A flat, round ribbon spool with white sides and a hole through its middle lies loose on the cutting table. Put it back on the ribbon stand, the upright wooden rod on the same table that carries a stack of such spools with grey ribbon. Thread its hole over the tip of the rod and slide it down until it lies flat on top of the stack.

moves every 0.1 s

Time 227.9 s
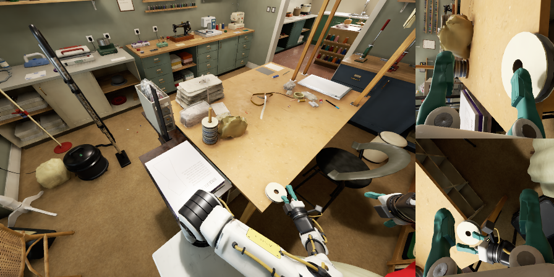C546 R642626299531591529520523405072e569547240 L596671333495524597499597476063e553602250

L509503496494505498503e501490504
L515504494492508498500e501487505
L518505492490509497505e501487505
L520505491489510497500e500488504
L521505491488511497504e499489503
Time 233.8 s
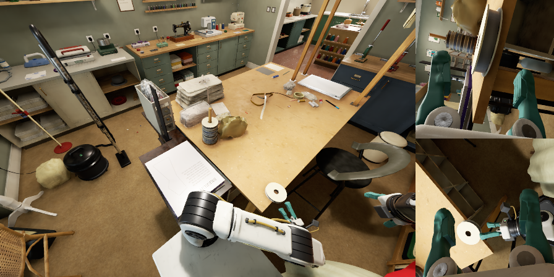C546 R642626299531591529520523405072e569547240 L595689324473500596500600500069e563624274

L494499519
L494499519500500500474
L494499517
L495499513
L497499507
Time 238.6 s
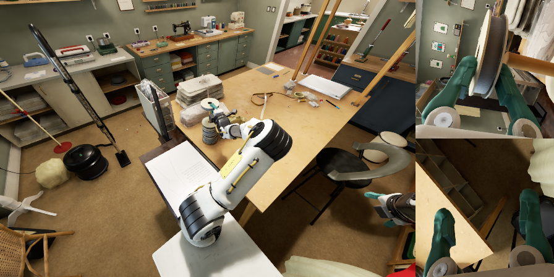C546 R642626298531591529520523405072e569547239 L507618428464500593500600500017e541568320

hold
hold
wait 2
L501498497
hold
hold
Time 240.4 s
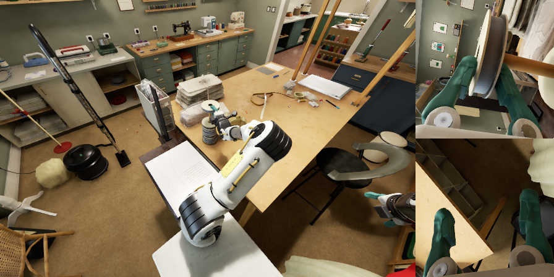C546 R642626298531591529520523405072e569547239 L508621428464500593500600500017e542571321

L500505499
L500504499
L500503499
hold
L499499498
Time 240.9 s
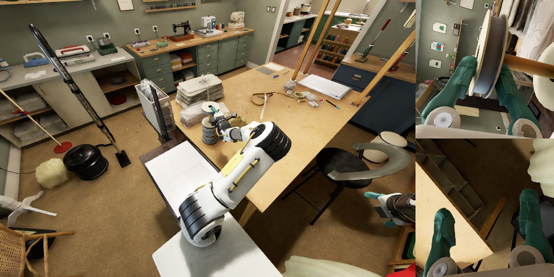C546 R642626298531591529520523405072e569547239 L508624428464500593500600500017e543572322

hold
hold
L500508499
L500517499499500499500
L500525499496500498500
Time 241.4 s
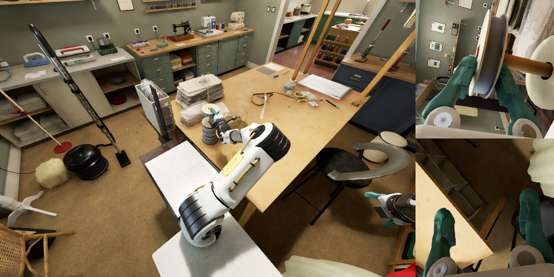C546 R642626298531591529520523405072e569547239 L508628428464501593501600499017e544574324

L499528499493500497500
L499527498492500497500
L499524498492500498500
L500518498494500498500
L500513499496500498510
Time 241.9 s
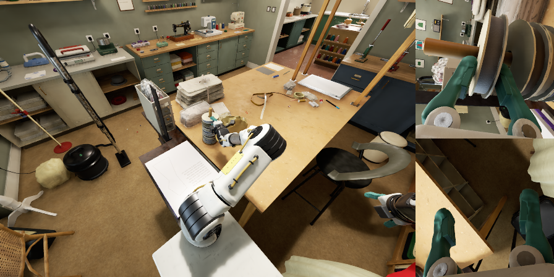C546 R642626298531591529520523405072e569547239 L508641428464514592505599487017e544578327

L500506499498500499508
hold
hold
hold
hold
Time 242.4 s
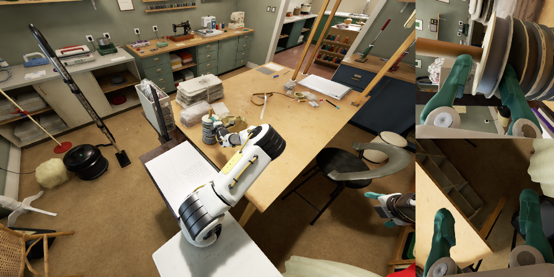C546 R642626298531591529520523405072e569547239 L508643428464516592506599485027e544579328

hold
hold
hold
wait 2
L502498492
L504497486
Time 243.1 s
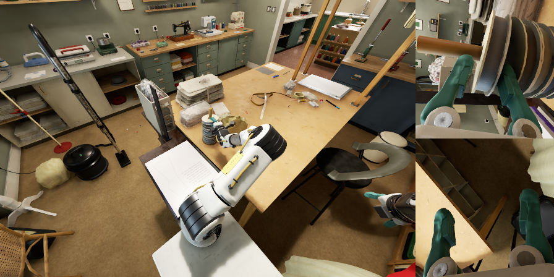C546 R642626298531591529520523405072e569547239 L508642427464516592506599485025e544578327

L506497483
L506498482500500500512
L507498479
L507497476500500500533
L510495471
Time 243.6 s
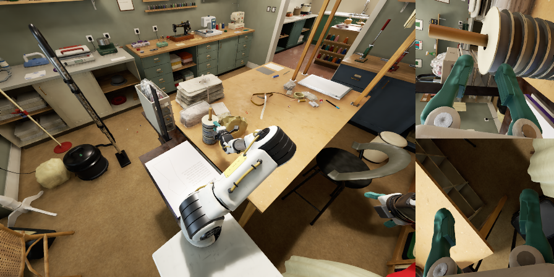C546 R642626298531591529520523405072e569547239 L512642417464516592506599485025e546574320

L512494467500500500540
L511494468500499500540
L508495474501499500540
L505497485501500500540
L501499494500500500526
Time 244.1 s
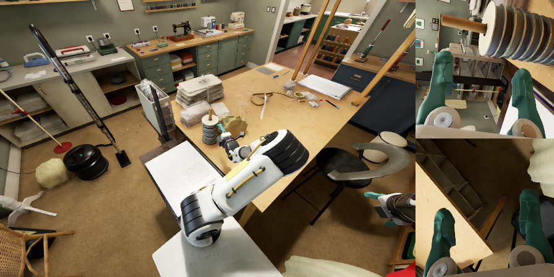C546 R642626299531591529520523405072e569547240 L517639404465516592506599485065e547568311

hold
hold
hold
hold
hold
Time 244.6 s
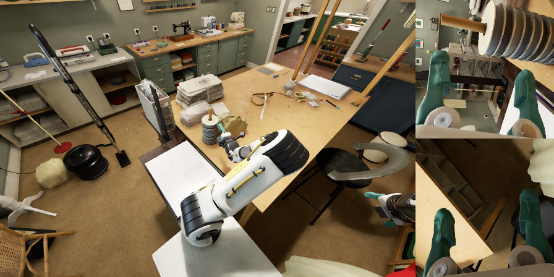C546 R642626299531591529520523405072e569547239 L517640404464516592506599485072e547568311

hold
hold
hold
hold
hold
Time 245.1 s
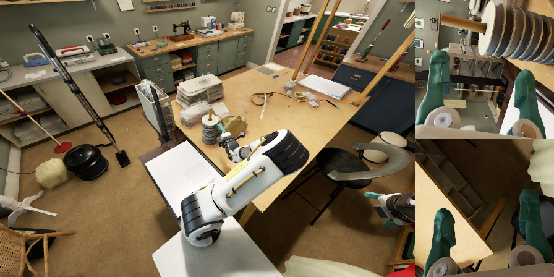C546 R642626299531591529520523405072e569547239 L517640404464516592506599485072e547568311

done
